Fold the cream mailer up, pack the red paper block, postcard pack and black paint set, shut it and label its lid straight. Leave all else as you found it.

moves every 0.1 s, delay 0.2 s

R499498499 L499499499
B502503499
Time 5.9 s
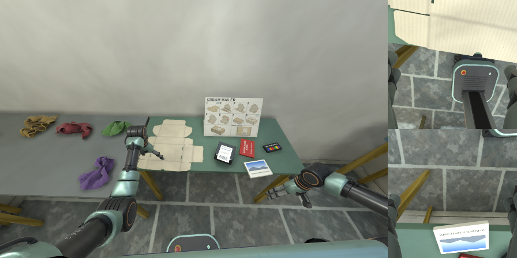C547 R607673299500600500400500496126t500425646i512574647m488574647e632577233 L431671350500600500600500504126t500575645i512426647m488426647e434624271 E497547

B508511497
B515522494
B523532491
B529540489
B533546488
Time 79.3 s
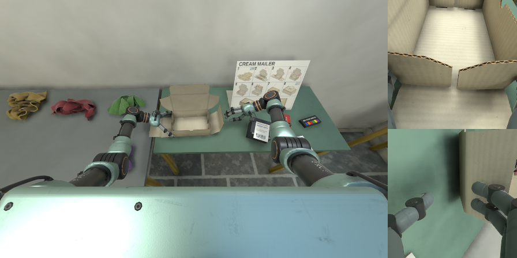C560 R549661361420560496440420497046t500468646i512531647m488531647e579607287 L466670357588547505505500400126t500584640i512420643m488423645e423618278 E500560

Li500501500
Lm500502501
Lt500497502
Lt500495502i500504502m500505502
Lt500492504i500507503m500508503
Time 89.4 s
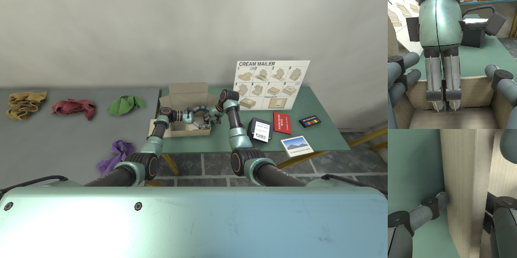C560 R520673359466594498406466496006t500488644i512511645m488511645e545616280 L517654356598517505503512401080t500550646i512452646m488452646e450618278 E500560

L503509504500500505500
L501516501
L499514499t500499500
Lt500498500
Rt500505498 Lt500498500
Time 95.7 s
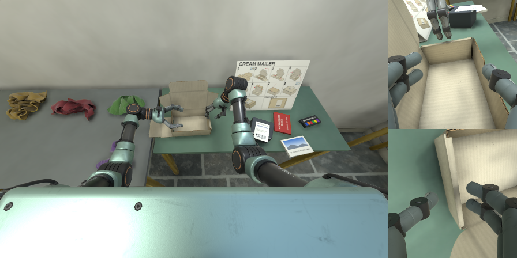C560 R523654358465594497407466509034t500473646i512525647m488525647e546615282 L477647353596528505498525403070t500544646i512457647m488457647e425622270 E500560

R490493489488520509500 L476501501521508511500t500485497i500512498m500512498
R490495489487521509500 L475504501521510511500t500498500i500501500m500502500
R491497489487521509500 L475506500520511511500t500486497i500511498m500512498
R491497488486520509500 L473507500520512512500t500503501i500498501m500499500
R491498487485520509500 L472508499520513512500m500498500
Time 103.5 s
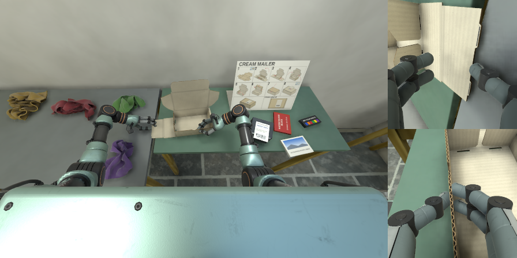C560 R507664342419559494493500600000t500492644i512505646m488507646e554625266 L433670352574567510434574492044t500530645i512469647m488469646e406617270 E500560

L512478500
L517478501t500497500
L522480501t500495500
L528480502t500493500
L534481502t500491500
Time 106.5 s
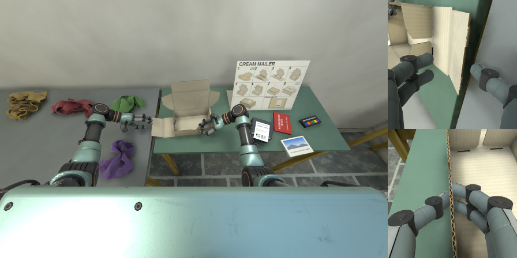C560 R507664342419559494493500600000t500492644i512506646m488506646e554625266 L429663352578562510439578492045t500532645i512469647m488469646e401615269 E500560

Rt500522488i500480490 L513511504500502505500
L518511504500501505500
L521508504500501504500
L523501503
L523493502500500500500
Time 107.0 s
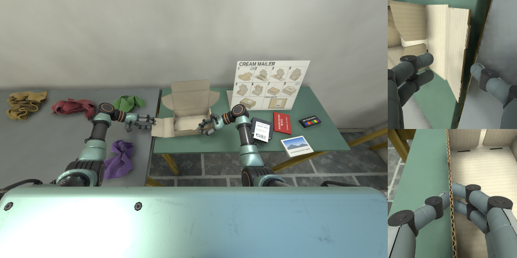C560 R507664342419559494493500600000t500492645i512505646m488506646e554625266 L433667353574566508434575493045t500532645i512469647m488469646e406616271 E500560

L520483501
L517474501
L518471501
L522471501
L527472502
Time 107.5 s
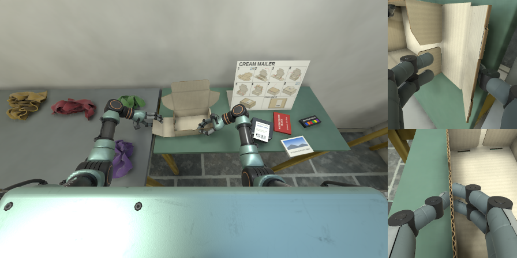C560 R507664342419559494493500600000t500492645i512506646m488506646e554625266 L444662355573567508433574493046t500533645i512469647m488469646e411619271 E500560

L530476503
L533481503
L534487503t500498500
L533494503
L529499503
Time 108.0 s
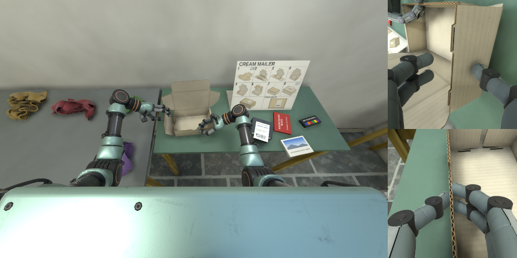C560 R507664342419559494493500600000t500492645i512506646m488506646e554625266 L459648356573567508433574493046t500533645i512469647m488469646e419620272 E500560

L517501501
Lt500502501
L500501499t500503501
L497501499500500499500t500504501
L486499497500500498500
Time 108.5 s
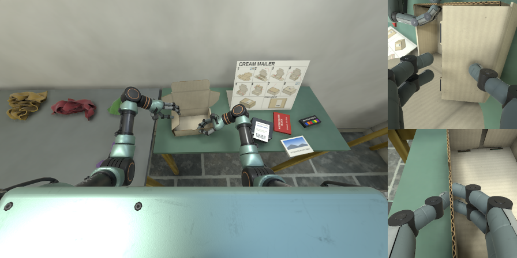C560 R507664342419559494493500600000t500492645i512506646m488506646e554625266 L470647357573567508433574493043t500529645i512469647m488469646e428621274 E500560

L472498496500500497500t500503500
L459501495501500496500t500502500
L451505494501500495500
L448510493501500495500t500499500
L448513493501500496500
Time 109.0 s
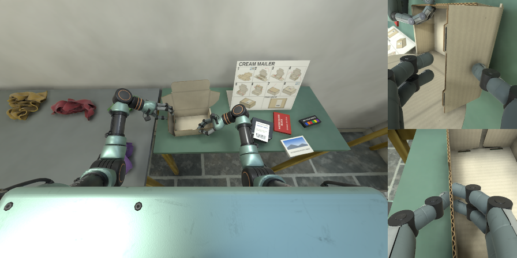C560 R507664342419559494493500600000t500492645i512505646m488506646e554625266 L459647356576564508436577493047t500534646i512469647m488469646e418620272 E500560

Rt500522487i500480489m500484492 L450516493500500498500
L455520494500500500500
L472525496500500502500
L491527498500500503500
L500518499500500503500
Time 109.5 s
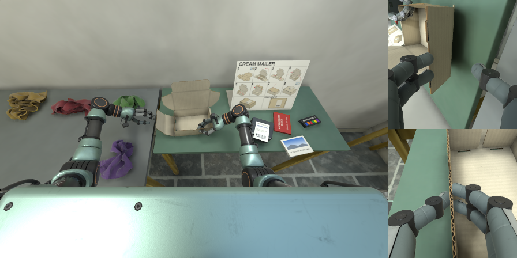C560 R507664342419559495493500600000t500492644i512505646m488506646e555625266 L432655353580560508441580494047t500533646i512469647m488469646e401614270 E500560

hold
hold
hold
L512497501500500499500
L524495502500500497500
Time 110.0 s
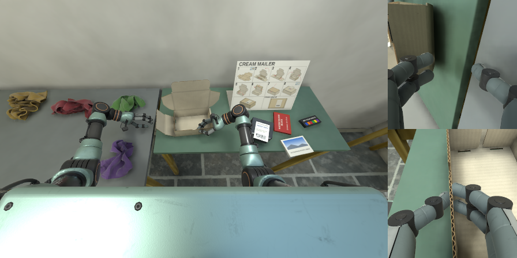C560 R507664342419559494493500600000t500492644i512505646m488506646e554625266 L429663353578562508438578494047t500533646i512469647m488469646e402614271 E500560

L530492503500500497500
L530488503500500498500
L530485503
L530485502
L532487502
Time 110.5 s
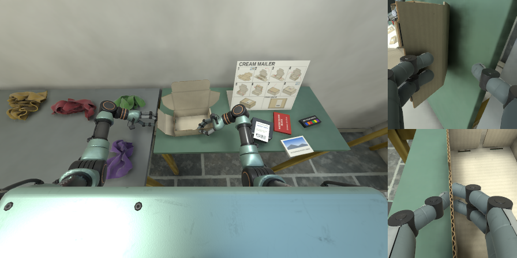C560 R507664342419559494493500600000t500492644i512505646m488506646e554625266 L441660354580559508441581494047t500533646i512469647m488469646e407617271 E500560

L533490502
L532495503
L530499503
L528502502
L525504502500500501500
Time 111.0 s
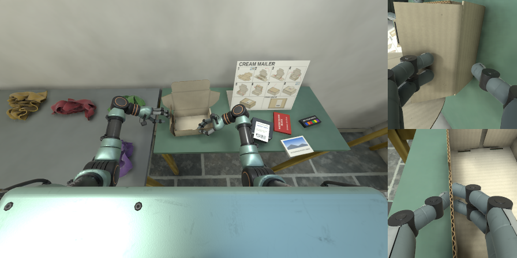C560 R507664342419559494493500600000t500492644i512505646m488506646e554625266 L458655356580559508441581494046t500533646i512469647m488469646e417620272 E500560

L517506501499500506500
L510506500499500511500
L507507500499500513500i500499500
L507507500499500514500
L506507500498500517500
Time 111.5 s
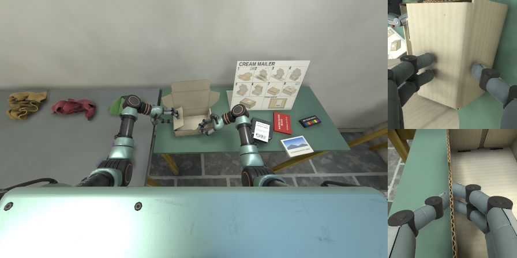C560 R507664342419559495493500600000t500492644i512505646m488506646e554625266 L468657357575566508435575493046t500533646i512469646m488469646e427622273 E500560

L505506500498500519500t500499500
L505508500498500519500
L504510499498500517500
L503511499498500514500i500500501m500501501
L503510499499500511500t500499499
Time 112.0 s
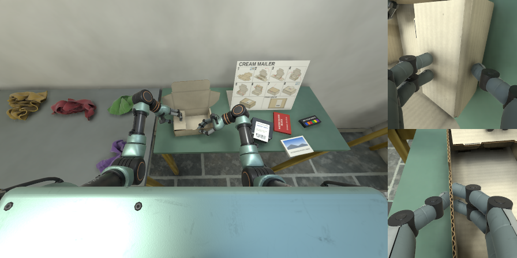C560 R507664342419559495493500600000t500492644i512506646m488506646e554625266 L470662358552586506415552491046t500532646i512469646m488469646e439621275 E500560

L502506499499500506500
hold
Li500501500
hold
L500501499i500502499m500502499
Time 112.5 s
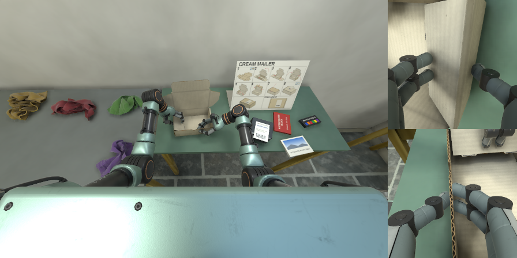C560 R507664342419559495493500600000t500492644i512505646m488506646e554625266 L471666358537593504408537490046t500532645i512468647m488469647e446620276 E500560

L499505499500501503500t500495500i500506499m500505499
L498509499500501506500i500505499
L498509499499500506500i500505499m500504499
L498509499499500505500t500496499i500504499m500505499
L497508499500500504500t500496499i500504499
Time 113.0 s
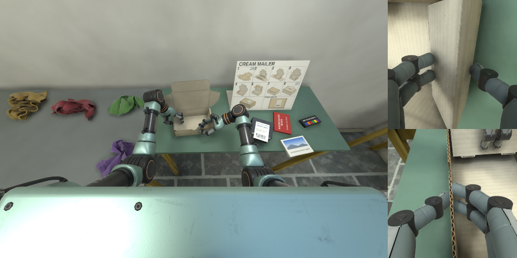C560 R507664342419559495493500600000t500492644i512505646m488506646e554625266 L471668358533594503406533491039t500529645i512472646m488472646e447620276 E500560

L497507499500500504500t500495499i500504500m500505500
L498505499499500505500t500495499i500505500m500505500
L498502499499500505500t500495499i500505500m500505500
L497501499500500504500t500494499i500506499m500506499
L497501499500500503500t500494499i500507499m500507499
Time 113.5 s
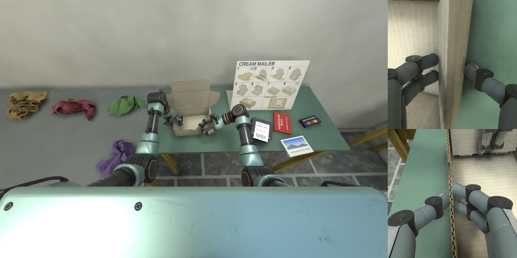C560 R507664342419559495493500600000t500492644i512505646m488506646e554625266 L469672357525597502404525491029t500523644i512477646m488477645e450619277 E500560

L497501499500500502500t500494499i500508499m500508499
L496501499500500502500t500494498i500509498m500509498
Lt500493498i500509498m500510498
Ri500479488 Lt500492498i500510498m500510498
Lt500492498i500510497m500510497
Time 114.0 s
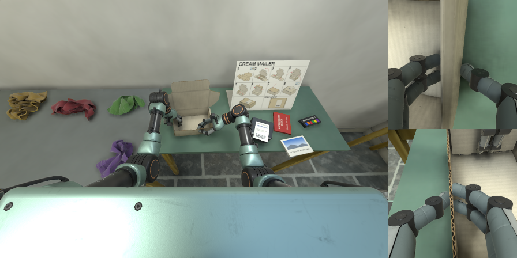C560 R507664342419558495493500600000t500492644i512506646m488506646e554625266 L468673357520598502402520491019t500517643i512480646m488481646e451619277 E500560

Lt500491497i500510497m500511497
Lt500490496i500511496m500511496
Lt500489496i500512496m500512496
L499499500500500499500t500489496
L499499500500500497500t500488496i500512496m500512496
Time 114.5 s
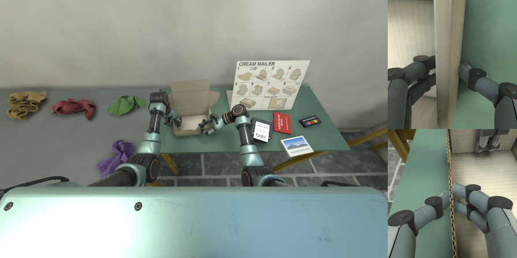C560 R507664342419559494493500600000t500492644i512505646m488506646e554625266 L468673357519598502402519491012t500514643i512484645m488485645e451619277 E500560

L499499499501500494500t500488495i500512495m500512495
L498498499501500491500t500487495i500513495m500513495
L498498499501500490500t500487495i500513495m500514495
L498498499502500490500t500487494i500514494m500514494
L499498499502500489500t500487494i500515494m500515494
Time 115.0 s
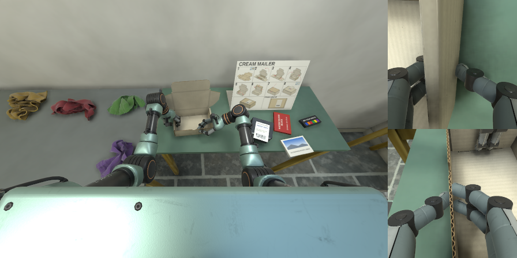C560 R507664342419559494493500600000t500492644i512505646m488506646e554625265 L467673357527596502404527491006t500510642i512487645m488488645e447620276 E500560

L499497499501500491500t500486494i500516493m500516493
L499498499500500495500
Lt500485493i500518491m500518491
hold
Lt500484492i500519490m500520490
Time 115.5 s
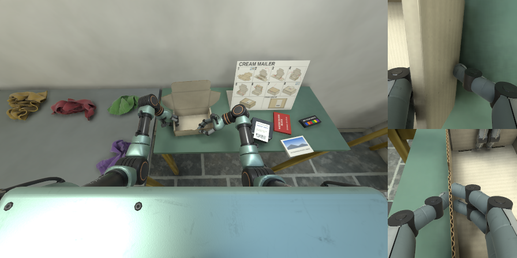C560 R507664342419559494493500600000t500492645i512505646m488507646e554625265 L467673357541591504409541492003t500509642i512488646m488488646e441621275 E500560

hold
Lt500483492i500520490m500521490
L500498499t500482491i500521489m500521489
L500497499
Lt500481490i500522488m500522488
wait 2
Rt500515492i500487493m500489495 L501499499500500501500t500483491i500520489m500521489
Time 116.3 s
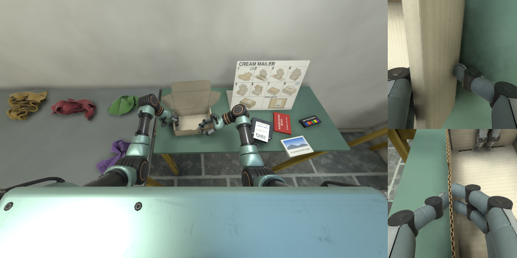C560 R507664342419559494493500600000t500492645i512505646m488507646e554625265 L467672357541591504409541491003t500508642i512488646m488488646e440621275 E500560

R500500499t500504499i500497499m500497499 L501499499500500504500t500489495i500516492m500516492
Rt500499500i500501500m500501500 L501498499499500505500t500492497i500514493m500514493
Rt500498500i500502500m500502500 L501498499499500505500t500494499i500512495m500512495
R499499499t500497500i500503500m500503500 Lt500496499i500510495m500511495
R499497499t500495500i500507500m500505500 L500499499500500501500t500496499i500509496m500509496
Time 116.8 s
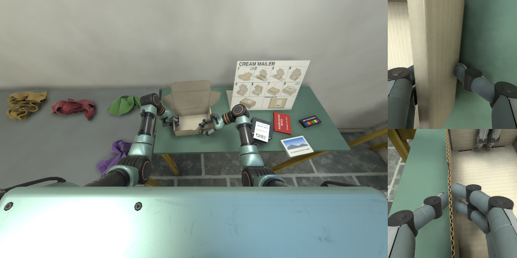C560 R507664342419559494493500600000t500490645i512506646m488508646e554625265 L467672357536593503407536491004t500509642i512488646m488488646e443621275 E500560

R500487502500499502500t500485500i500517500m500514500 Lt500497499i500508496m500508496
R499477504500498505500t500479500i500523500m500521500
R492472508501498508500t500474500i500527500m500527500 Lt500498500m500507497
R483473511502497511500t500474500i500527500m500528500 Li500507497
R469483513503497514500t500483500 Lt500498500
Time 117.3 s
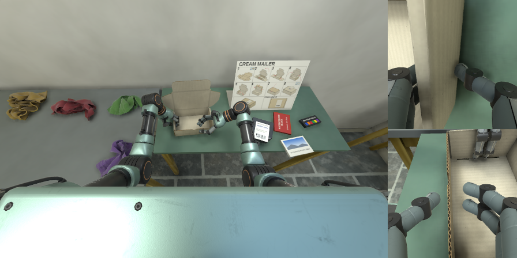C560 R507657343417555493491499600035t500472645i512525647m488524646e555624267 L467672357534594503406534491005t500510643i512488646m488488646e444620275 E500560

R458494513504497516500m500511500 Li500506497
R455499512504497515500t500497500
R457501511504498512500 Lt500498500
R463503508503499507500
R468504506501500503500
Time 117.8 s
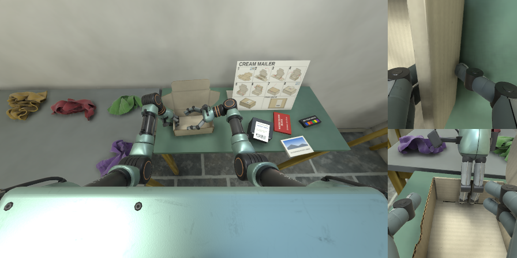C560 R487651351406532490486490599078t500452646i512547646m488547647e548619277 L467672357534594503406534491005t500511643i512488646m488488646e444620275 E500560

R473504505
R476504504
R487502502
R496500500
hold
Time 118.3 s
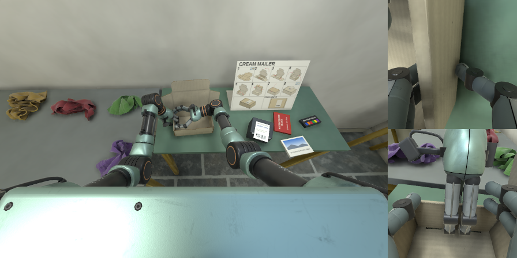C560 R471654355404527490486488598079t500451646i512548646m488548647e540611286 L467672357534594503406534491006t500511644i512489646m488489646e444620275 E500560

hold
hold
hold
R501498498
hold
hold
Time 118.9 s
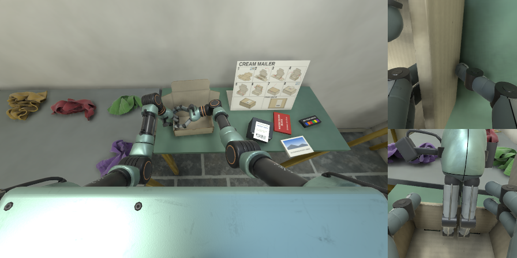C560 R471654355404528490487488598079t500451646i512548646m488548647e539611286 L467672357534594503406534491006t500511644i512489646m488489646e444620275 E500560

hold
R497502502
R494506505501500500500
R496512504
R499516500501500499500
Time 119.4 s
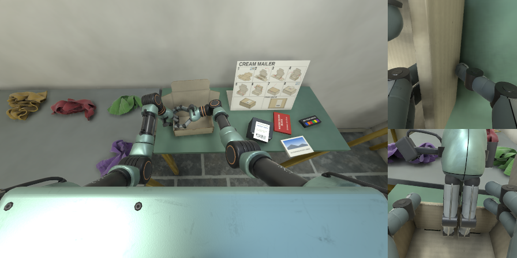C560 R471655355404528490487488598079t500451646i512548646m488548647e539610287 L467672357534594503406534491006t500511644i512489646m488489646e444620275 E500560

R502514498 L500498499t500495498i500506498
hold
hold
hold
L500499500500500499500t500495498i500504498m500505498
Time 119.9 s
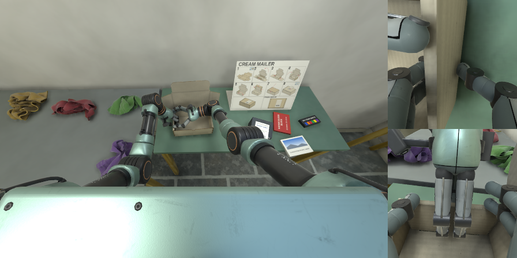C560 R469657358404526490486489598080t500450645i512548646m488548646e539602297 L467673358534594504406534491006t500513644i512490645m488489646e444620276 E500560

Rt500502500 L500498500500500498500t500498499i500501499m500502499
L499498501500500497500t500501500i500499500m500499500
L499497501500500497500t500502500i500498500m500498500
Rt500502501 L499493501t500503500i500497500m500496500
L500489500t500504500i500496500m500496500
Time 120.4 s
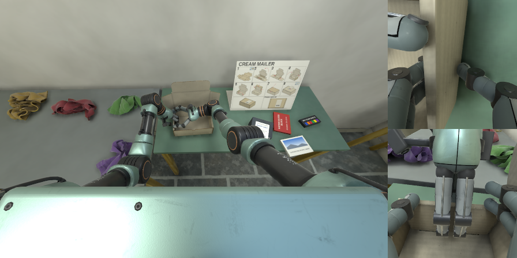C560 R469657358404526489486490599081t500450645i512548646m488548646e540602297 L467672358536593503407536491008t500514645i512489646m488489646e443620277 E500560

Rt500502501 L500482500500500502500t500510500i500489500m500489500
L499476500499500505500i500489501
L498474501499500506500t500507501
L498475501499500505500m500496501
L495482500499500503500
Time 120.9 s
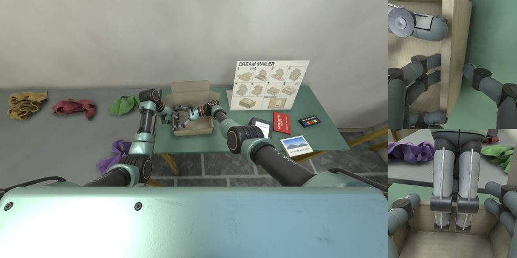C560 R469657358404526489486490599080t500451646i512548646m488549646e540602297 L466664358534594503406534491027t500523645i512479646m488479646e444620278 E500560

Rm500499500 L490491499
L488498499
L489501500500500500500
Rt500502500 L493501500
Rm500498500
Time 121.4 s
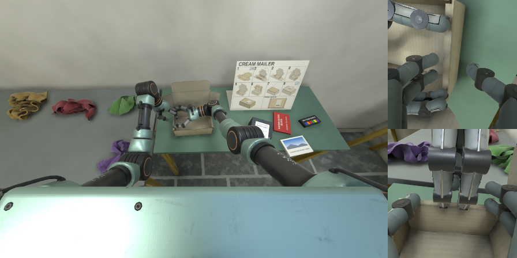C560 R469657358404526489486490599080t500451646i512548646m488549646e540602297 L463656358529596503405529491034t500526646i512476647m488475647e444619279 E500560

hold
Rm500498501
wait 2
Rt500503501 L500501501
Rm500498500 L499502502
hold
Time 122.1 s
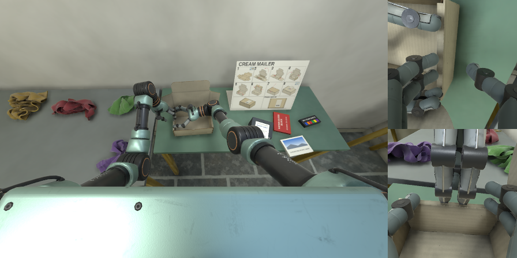C560 R469657358404526490486490599080t500451645i512548646m488548647e540602297 L461657358529596503405529491034t500526646i512476647m488475647e442619279 E500560

hold
hold
R500508497503501495500 L499503500
R499503497503502492500t500503500 L499506500500501500500
R499498497504502494500 L499509499
R500493496503501497500m500498499 L499511499
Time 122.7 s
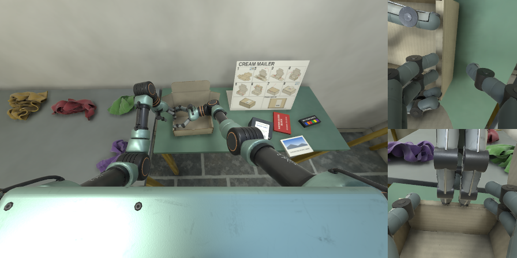C560 R469657357405528490486490599080t500451646i512548646m488548647e539604294 L461658358529596503405529491034t500526646i512476647m488475647e442619279 E500560

R510487493 L498515499
R525485491t500499500m500501500 L498518498
R540488495t500498500 L499518498
R549490500 Lm500503500
R552493504 Li500503502m500504501
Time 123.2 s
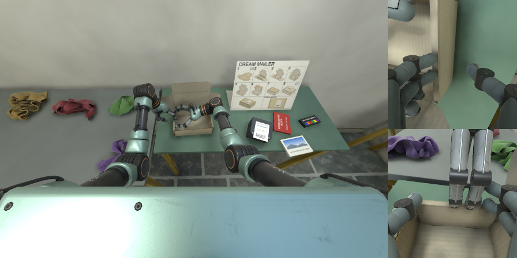C560 R474652355406535492487488598077t500453646i512548646m488546646e540614283 L461660359531595504405531493036t500526646i512473646m488472646e441620279 E500560

R552495506 L499514498i500503502m500504501
R546496506 L499505498i500504502m500504501
R534496504 L500496498i500504502m500505501
R519497502 L501492499
L501489499i500502501
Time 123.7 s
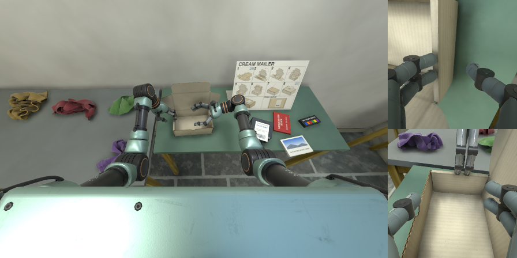C560 R501648356406534492487488598079t500452646i512548646m488548647e555617282 L461659358531595503405531493035t500526646i512474646m488473646e441619279 E500560

L501490497i500499500m500499500
hold
Li500498499
Li500499499
hold
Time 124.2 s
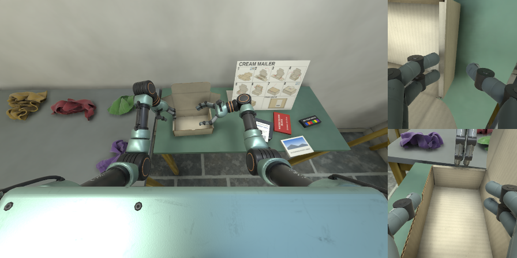C560 R506647355406534492487488598079t500452646i512548646m488548647e559617281 L461656357529596502405529492033t500526646i512476647m488476647e443619278 E500560

R500499499
hold
L500499498
L500499498
hold
